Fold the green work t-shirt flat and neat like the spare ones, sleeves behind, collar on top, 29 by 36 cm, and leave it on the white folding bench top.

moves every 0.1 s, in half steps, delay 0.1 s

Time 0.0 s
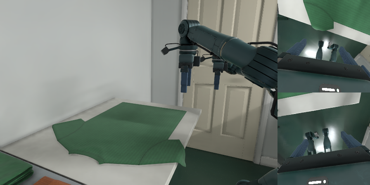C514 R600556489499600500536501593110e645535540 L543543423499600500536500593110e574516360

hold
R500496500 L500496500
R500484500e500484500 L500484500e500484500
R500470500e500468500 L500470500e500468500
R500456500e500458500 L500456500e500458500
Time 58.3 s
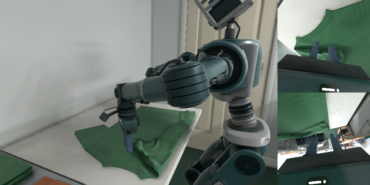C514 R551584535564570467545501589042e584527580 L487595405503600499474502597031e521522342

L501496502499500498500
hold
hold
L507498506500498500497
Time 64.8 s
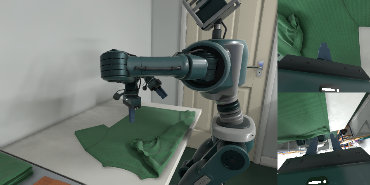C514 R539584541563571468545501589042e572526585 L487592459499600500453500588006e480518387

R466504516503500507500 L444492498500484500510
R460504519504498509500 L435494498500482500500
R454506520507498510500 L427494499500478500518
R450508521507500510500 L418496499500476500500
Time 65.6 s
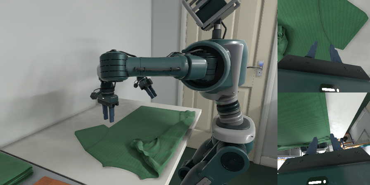C514 R520587549553581474545500590042e562527579 L455590459500600500428500570040e478518391

R449520524505500511500 L411510505501476502500
R452522521506500508500 L419516503500476500500
R454524520506500508500 L425520505498478501500
R459526517503500507500 L432522506499482503500
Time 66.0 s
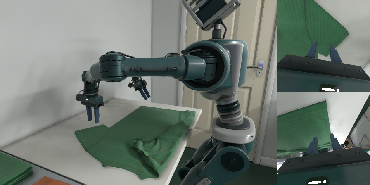C514 R509591554547585477545500589042e555528574 L437593460501600500417501555040e476521401

R467524515503500507500 L443522505501484502500
R474520510503498505500 L453520503501486502500
R477514509502498504500 L462516505501490502500
R487510506501500502500 L479508503
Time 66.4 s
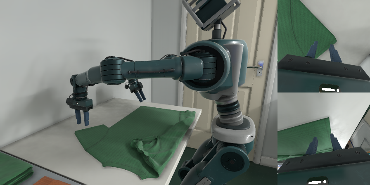C514 R502596557544587478544500590042e551531570 L425597461500600500411500546040e476525409

L494502501
hold
hold
R498506501 L498508501
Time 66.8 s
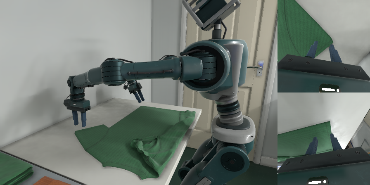C514 R501597558543588479544500590042e551531570 L424598462500600500411500545040e476525410

R496512500 L498514501
R496520500 L499522503
R496524500 L496526502
R496524500 L497526504
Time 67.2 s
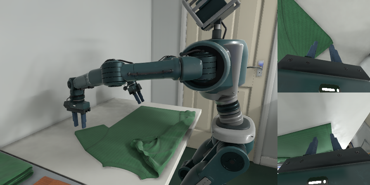C514 R501600558543588479544500590042e549533568 L423601462500600500411500545040e476528412

R497524499 L497524504
R498522501 L500522500
R498516501 L500518500
R499512498 L500514500
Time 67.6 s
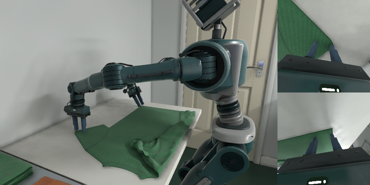C514 R500605558543588479544500590042e548536566 L423606462500600500411500545040e476530413

R500510500 L500510500
R500508500 L500506500
R500504500501500502497 L500504500500498500497
R500502500 L500504500500498500508
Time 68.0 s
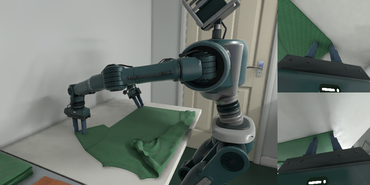C514 R500606558543588479544500590042e548536566 L423608462500600500411500545040e476531414

R500502500500500500500 L500504500500500500490
R500502500
L500502500500500500505
hold
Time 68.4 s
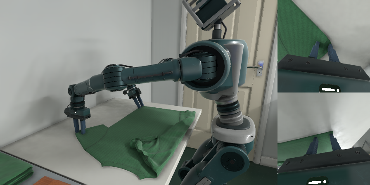C514 R500606558543588479544500590039e548536566 L423608462500600500410499544030e476531414

hold
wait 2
R500502500 L500504500
R500504500500500500494 L500504500499500498494
R499504498 L504504498
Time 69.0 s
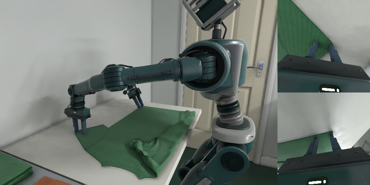C514 R500606558543588479544500590034e548536566 L423608463500600500410500544038e476531414

R497504495500500500493 L505504497500500500490
R497504493 L505504496
R497504493500500500495 L505504497498500501493
R497504493 L507504497
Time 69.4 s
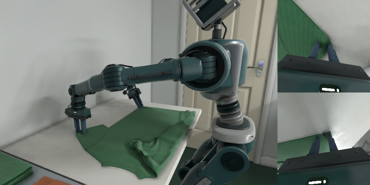C514 R499606557543588479544500590022e548536566 L424608462499600500410499544022e476531412

R497504495500500500494 L506504495499500498495
R497504493 L506504495
R495504494500500500496 L505504496500500500495
R497504493 L505504497
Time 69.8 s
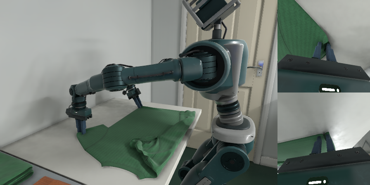C514 R499606556543588479544500590013e547537565 L425608461500600500410499544012e476531411

R497504495500500500494 L505504497499500498494
R497504495498500501494 L505504497499500498494
R497504495 L505504496
hold
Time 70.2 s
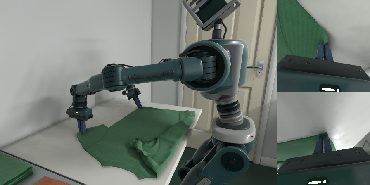C514 R498606555543588479545500590006e547537564 L426608461500600500410500544004e476530409

hold
R498504496500500500490
hold
hold
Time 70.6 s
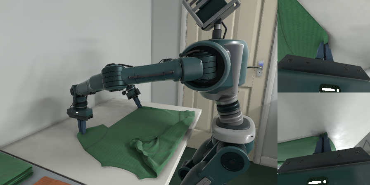C514 R498606554543588479545500589004e547537564 L426608461500600500410500544004e476530409

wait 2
R500500500502500504500e504488509 L502494499
R502494499503500507500 L504484498
R503486501505500511500 L503470496501500502500
R504480500506500513500 L505462497502500504500
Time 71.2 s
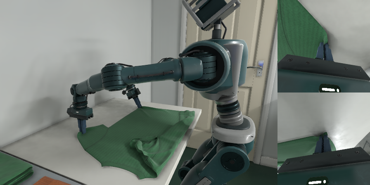C514 R498606554540589480545500590004e549534568 L427606461500600500410500544004e476528407

R505480497505500515500 L507458497502500504500
R505478497506500517500 L509458496502500504500
R505478497509500518500 L513454494503500505500
R507476497509500520500 L516450492503500507500
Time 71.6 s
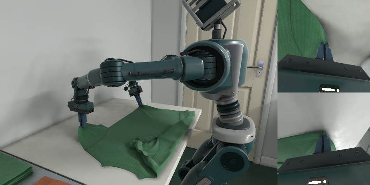C514 R499601554529594485545500589004e556529575 L428597460497600502410496544004e476523401

R511476495510500522500 L518448491503500507500
R513476494511500523500 L522450490503500507500e509464463
R514478493512498525500 L525448488504500509500
R514478493512500525500 L531450485504500509500
